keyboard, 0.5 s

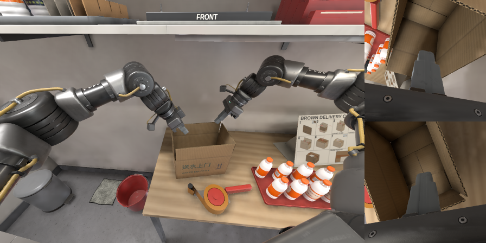R 171 369 483, -52 85 2, 7 2 100, 0. L 12 367 407, 50 85 13, -29 2 96, 0. Base. Head -17 38. Camera 661, 0 61 79, 100 0 0

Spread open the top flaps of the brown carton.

R> a13 f2 s5 i1 l1 L> d13 f4 s3 e1 j1
